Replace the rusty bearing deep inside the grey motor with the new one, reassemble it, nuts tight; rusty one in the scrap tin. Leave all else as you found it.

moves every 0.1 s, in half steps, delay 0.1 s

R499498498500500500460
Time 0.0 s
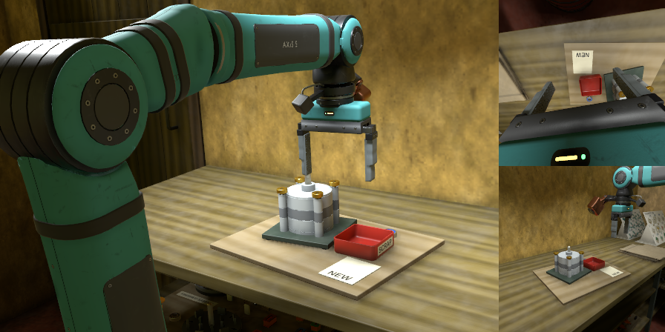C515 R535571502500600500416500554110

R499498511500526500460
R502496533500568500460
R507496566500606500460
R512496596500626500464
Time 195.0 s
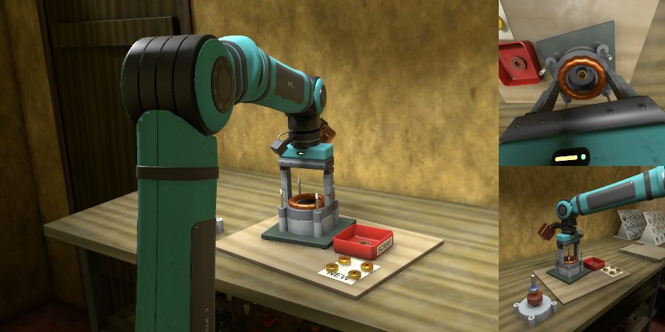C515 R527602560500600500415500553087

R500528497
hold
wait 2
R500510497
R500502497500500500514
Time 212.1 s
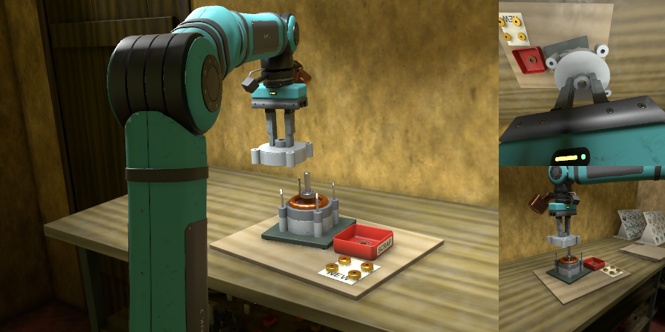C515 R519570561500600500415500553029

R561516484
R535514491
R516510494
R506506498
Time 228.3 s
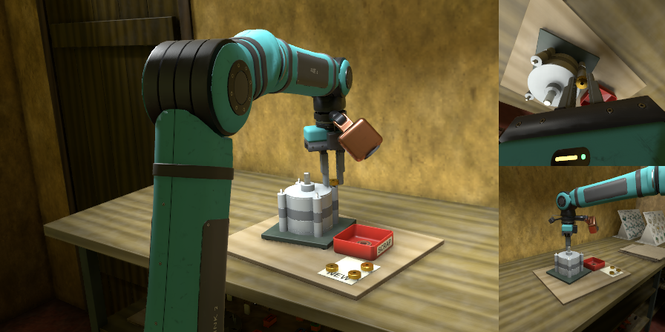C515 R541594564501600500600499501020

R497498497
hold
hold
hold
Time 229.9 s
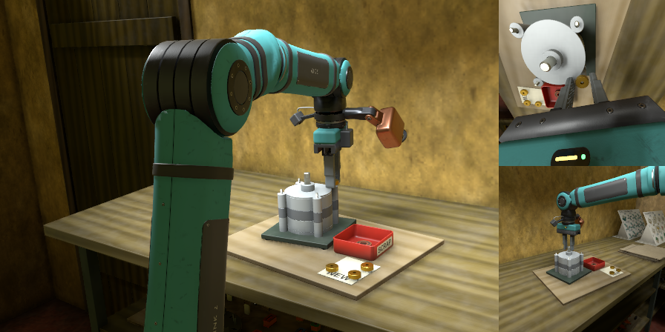C515 R541594563500600500530500595029

R500498497500350500500
R500498497501348502500
R499498498501348502500
R499496498501348502500
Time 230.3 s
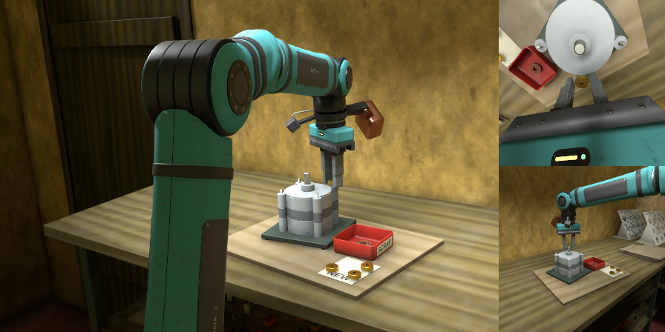C515 R541594563500600500441500581029

R499496498500348500500
R500498497500348500500
R500498497500348500500
R500498497501350502500
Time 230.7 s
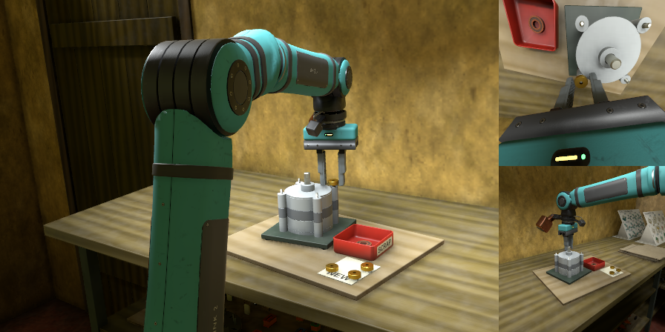C515 R541594563500600500400500510029

R500496497501350502500
R500496497501350502500
R500498497500348500500
R500498500500348500500
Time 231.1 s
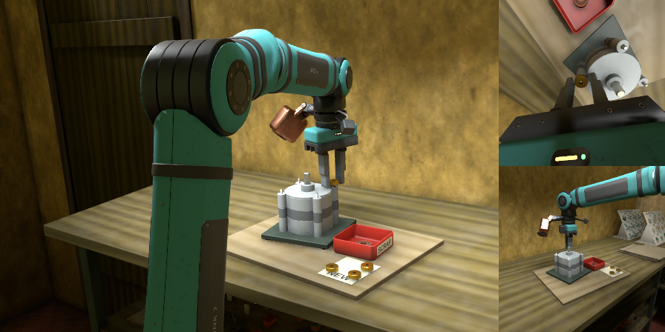C515 R541594563500600500426500433029

R500498500500348500500
R500496500500348500500
R500496497500348500500
R500498497499348498500
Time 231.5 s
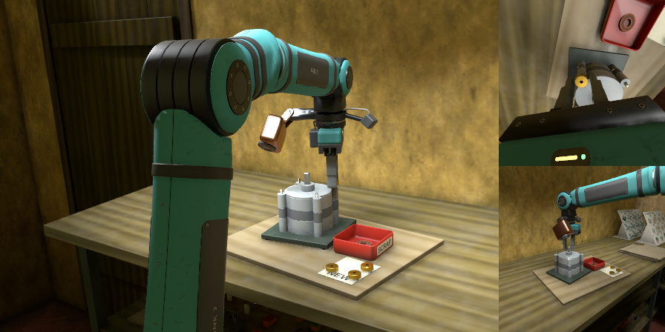C515 R541594563500600501490501401029

R500498497499350498500
R499498498499358498500
R499498498500396500500
R499498498500440500500
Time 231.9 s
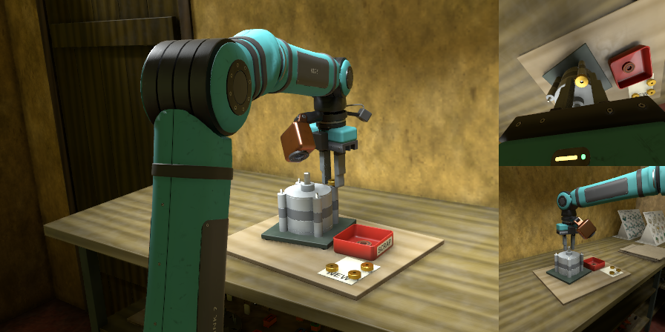C515 R541594563500600500566500425029

hold
hold
hold
hold
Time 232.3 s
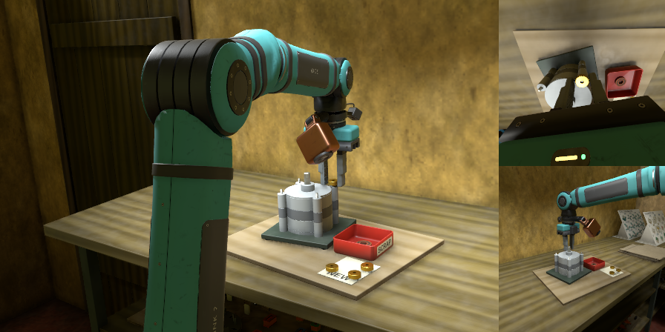C515 R541594563500600500584500445029

R500496497500516500471
R500496497500536500500
R499496498500574500500
R499496498500608500500
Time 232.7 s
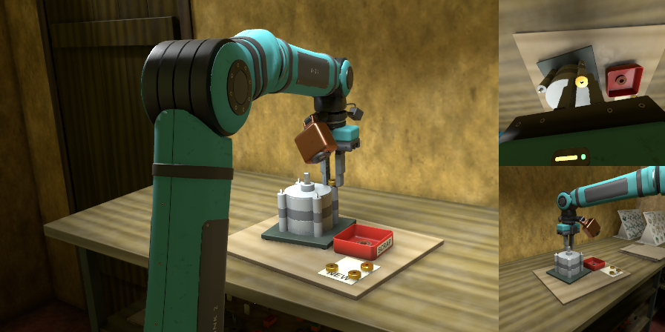C515 R541594563500600500577500436022

R499496498500634500500
R499496498500646500500
R499496498500650500500
R500496497500650500500
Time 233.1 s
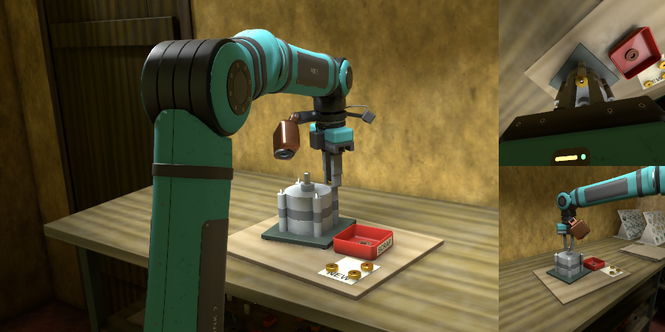C515 R541594563500600500527500404022

R500496497500652500500
R500496497500652500500
R499496496500652500500
R499496496500652500500
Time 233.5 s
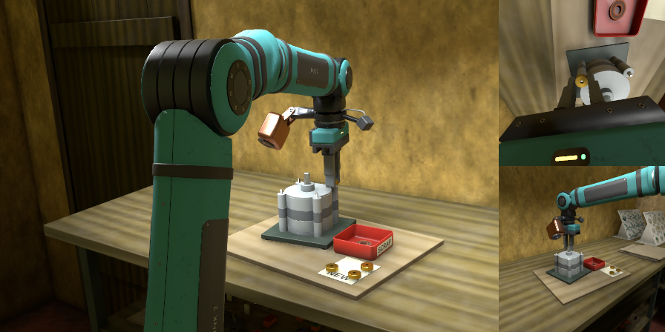C515 R541594563500600500438500422022

R499496496501652502500
R499496496501652502500
R499496496501650502500
R499496496500650500500
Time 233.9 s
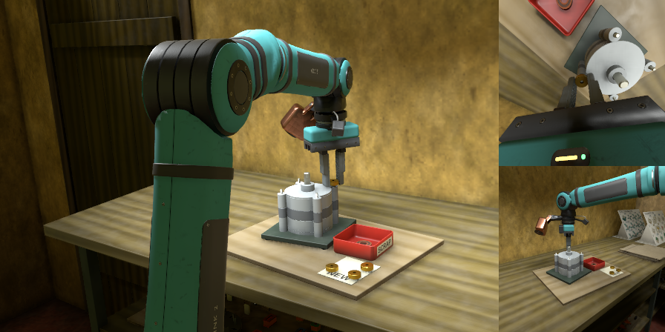C515 R541594563500600500401500484022

R498496494500650500500
R498496494500652500500
R496496495500652500500
R496496495500652500500
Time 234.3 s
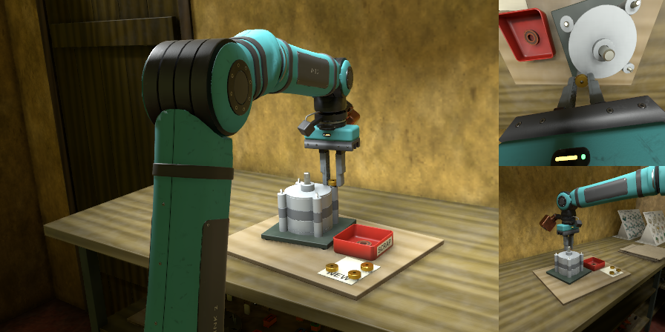C515 R541594563500600500421500562022

R496496495500652500500
R496496495501652502500
R496496495501652502500
R497496497501652502500
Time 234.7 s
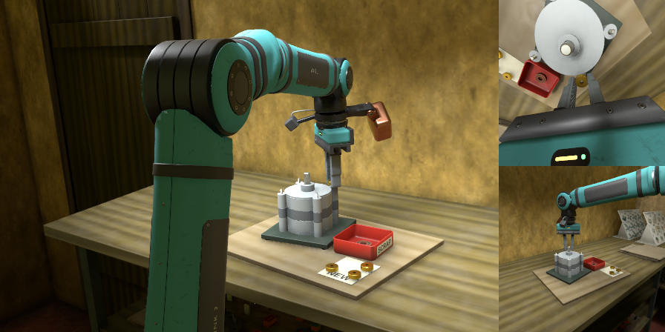C515 R541594563501600500504500600022

R497496497500650503500
R497496497500650503500
R496496498498652501500
R496496498498652501500
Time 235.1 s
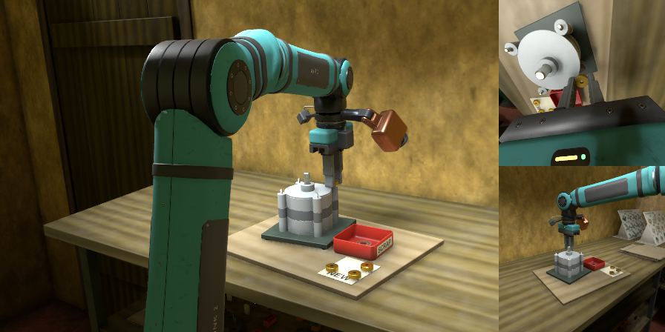C515 R541594563500600501577499564022

R496496498498652501500
R496496498500644503500
R497496497501604502500
R499496498501560502500
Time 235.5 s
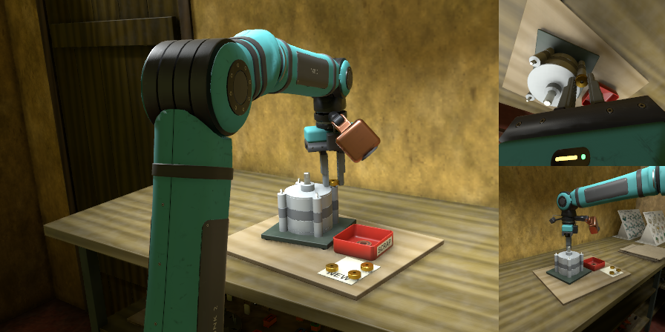C515 R541594563501600500599499488022

hold
hold
hold
hold
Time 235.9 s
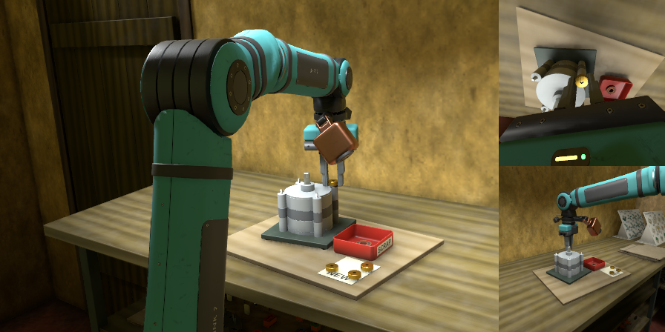C515 R541594563501600500596499471022

R499496498500484503510
R499496498500464503508
R499498498500426500500
R499498498500392500500
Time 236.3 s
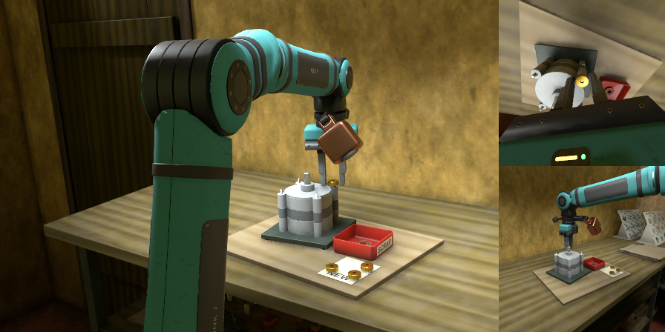C515 R541594563500600500598500482030

R499498498500366500500
R499498498500354500500
R500498497500350500500
R500498497502348499500
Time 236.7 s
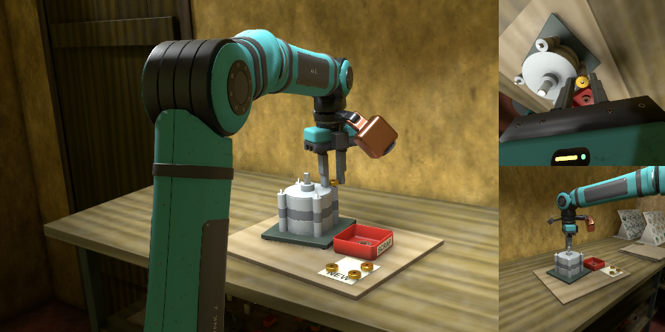C515 R541594563500600500581500559030

R500498497502348499500
R499498498502348499500
R499498498500348500500
R499496498500350500500
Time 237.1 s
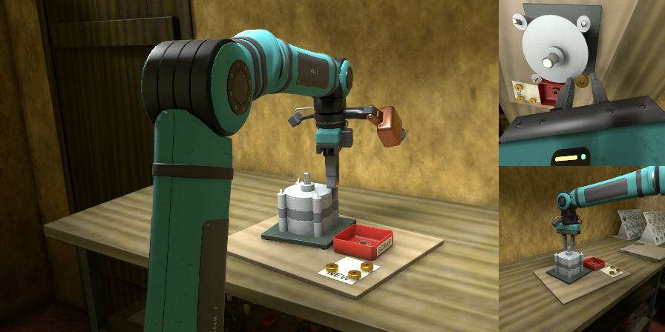C515 R541594563500600500510500600030

R500496497500350500500
R500496497501350502500
R500498497501348502500
R500498497501348502500
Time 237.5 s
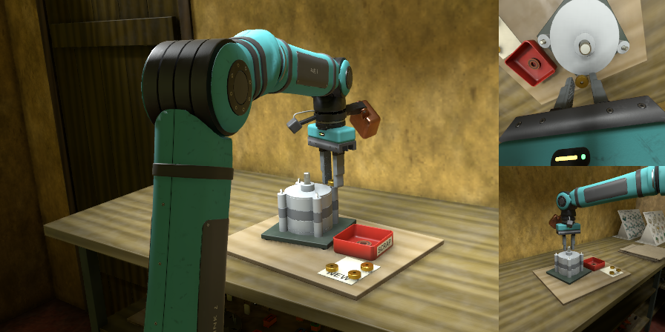C515 R541594563500600499441500581030

R499498498503348500500
R499498498503348500500
R499496498500348500500
R500498497500348500500
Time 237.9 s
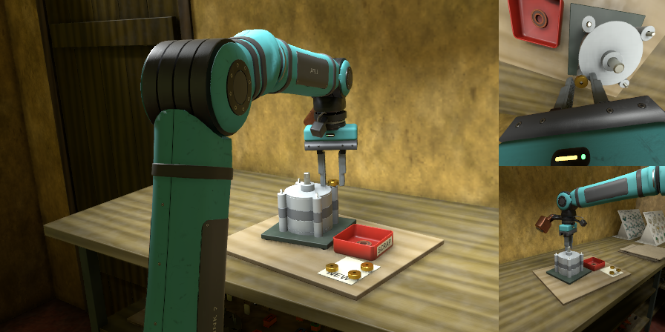C515 R541594563500600500401500510030

R500498497500350500500
R500498497500350500500
R500496497500350500500
R500496500500348500500
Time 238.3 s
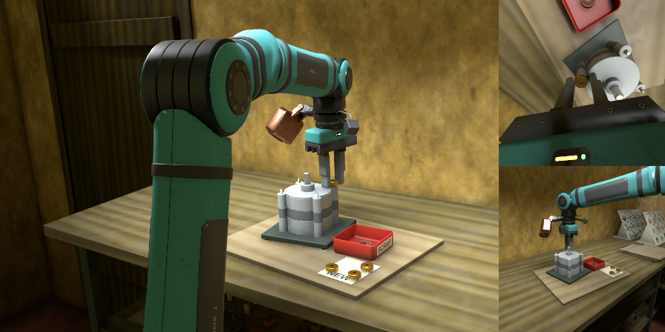C515 R541594563500600500433501426030

R500498500500348500500
R500498500498348501500
R500498497498348501500
R500498497500348500500
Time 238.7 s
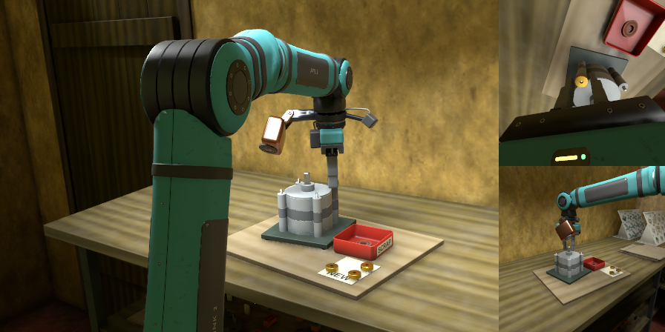C515 R541594563500600500511500401030

R500498497500350500500
R499496498499356498500
R499496498499396498500
R499498498499440498500
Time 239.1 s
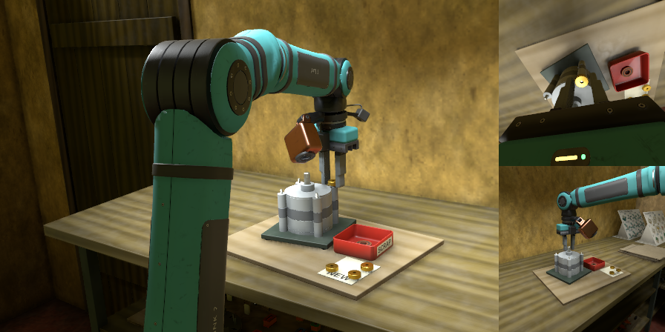C515 R541594563500600500577500437030

R500498497500476500500
hold
hold
hold
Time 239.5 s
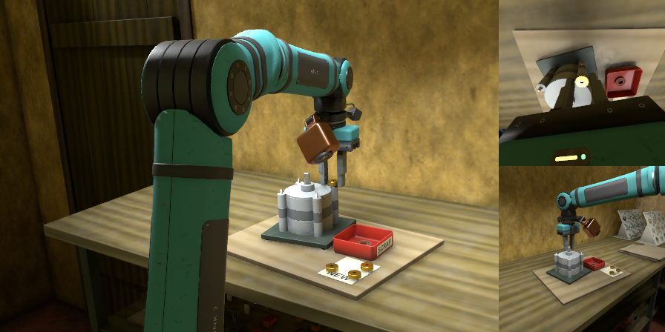C515 R541594563500600500584500445030

R499498498500516500470
R499498498500536500500
R499498498500574500500
R499498498500610500500
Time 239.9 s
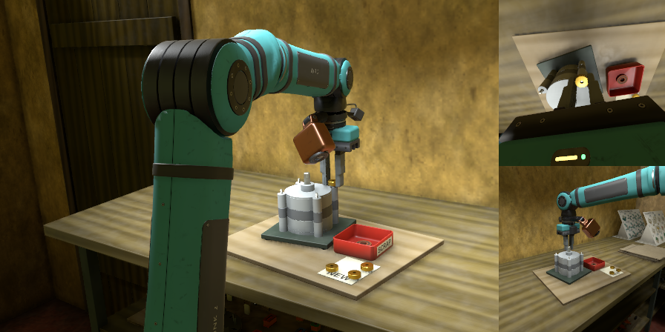C515 R541594563500600500577500436021

R499498498500634500500
R499498498500646500500
R500498497500650500500
R500498497500650500500
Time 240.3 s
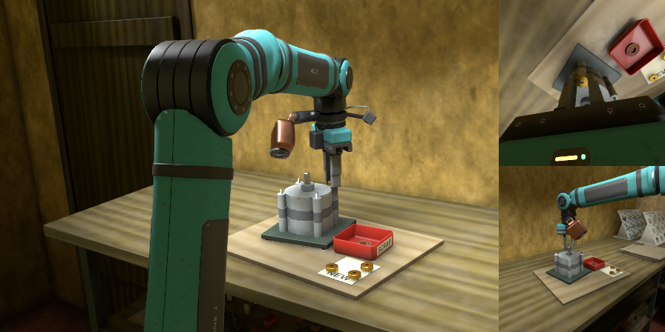C515 R541594563500600500506500400021

R500498497500652500500
R500498497500652500500
R499498496500652500500
R499498496500652500500
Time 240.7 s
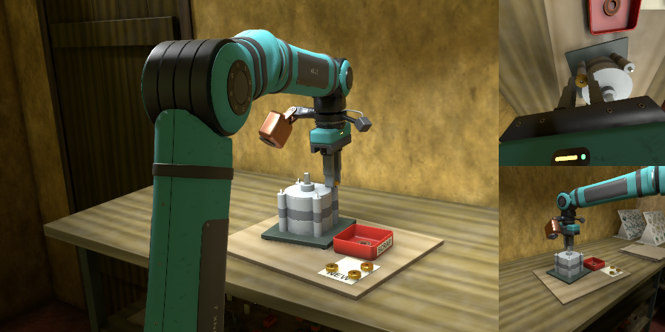C515 R541594563500600500430500429021

R499498496500652500500
R499498496500652500500
R499498496500650500500
R499498496500650500500
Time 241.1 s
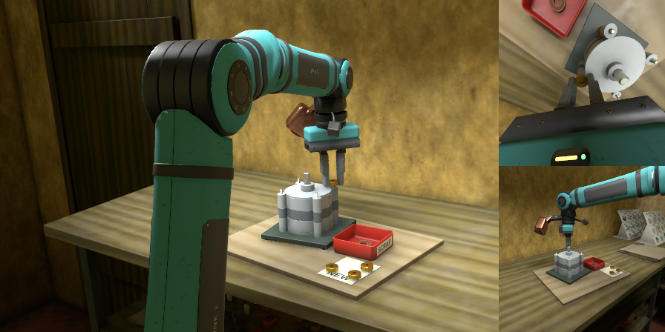C515 R541594563500600500400500494021

R497498497500650500500
R497498497500652500500
R497498497500652500500
R497498497500652500500
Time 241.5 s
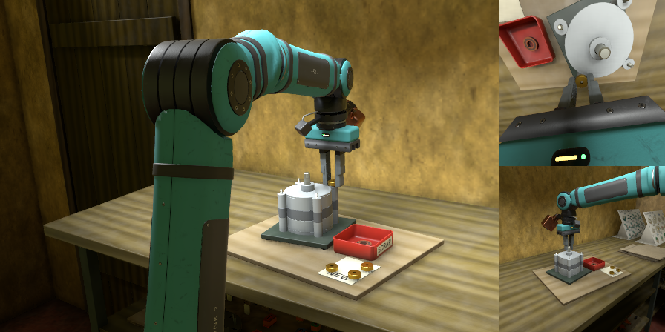C515 R541594563500600500436500577020

R497498497500652500500
R497498497500652500500
R497498497500652500500
R497498497500652500500
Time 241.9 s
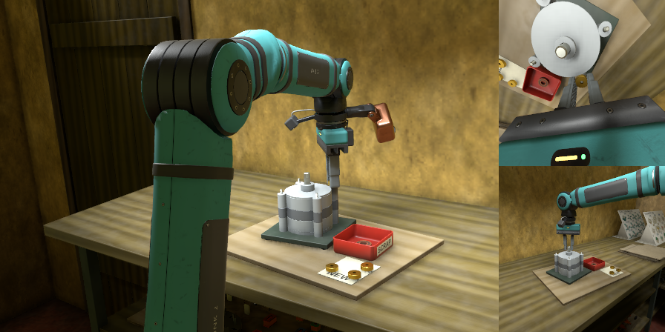C515 R541594563500600500515500599020

R497498497500650500500
R497498497498650501500
R497498497498652501500
R497498497500652500500
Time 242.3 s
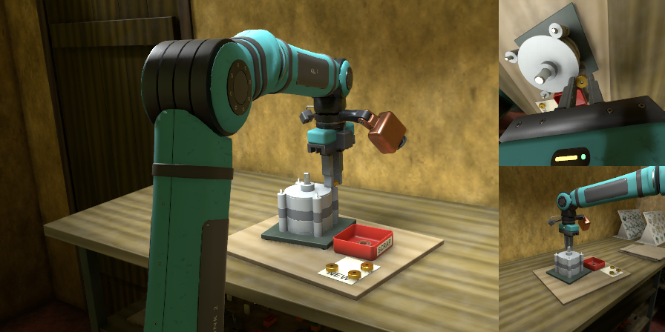C515 R541594563500600500583499556020

R497498497501652502500
R497498497501644502500
R497498497501604502500
R497498497498560501500
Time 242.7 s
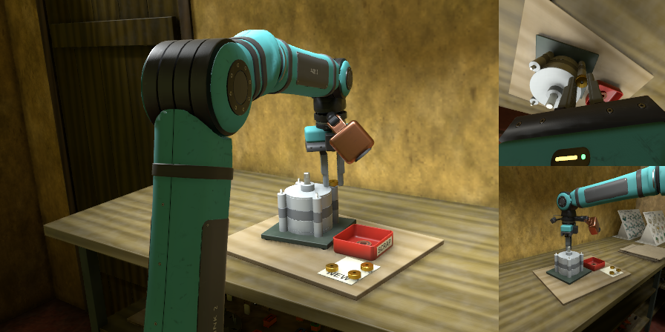C515 R541594563501600500598499481020

hold
hold
hold
hold
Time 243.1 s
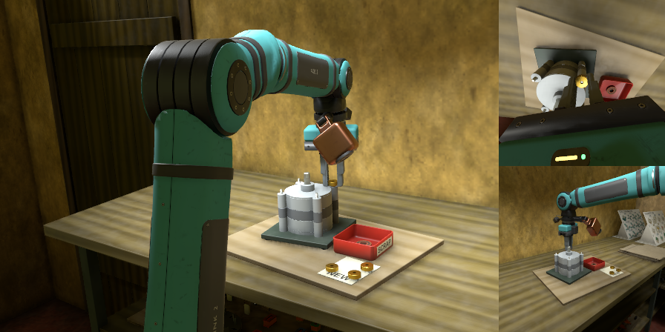C515 R541594563500600500596500471020

R497498497501492502510
R497498497500478500509
R499496498500440500500
R502496499500404500500
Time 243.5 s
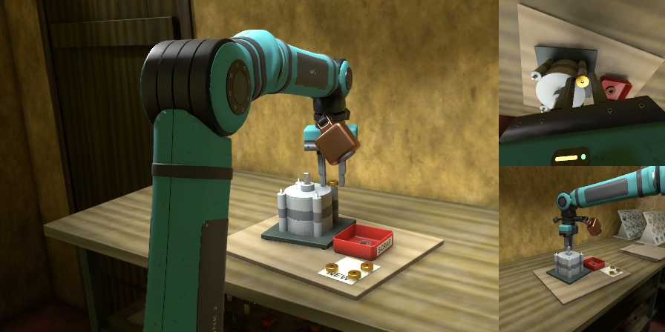C515 R541594563500600500597500477029

R502498499500374500500
R500498497500362500500
R499498498500358500500
R499498498500356500500
